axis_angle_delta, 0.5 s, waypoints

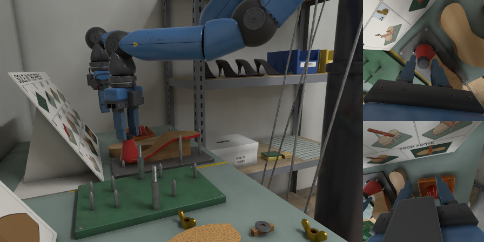R 629 -272 959, 0 0 -100, 14 -99 0, 56. L 559 -59 917, 0 0 -100, -71 -71 0, 36. Base. Camera 561 589 1083, -22 -95 -21, -97 23 -3

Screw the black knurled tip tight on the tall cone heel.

right rotation: 0.96 -0.28 0.08 0.1
left position: 0.0 0.0 0.0; rotation: 0.02 0.00 1.00 1.2; gripper: 0.0
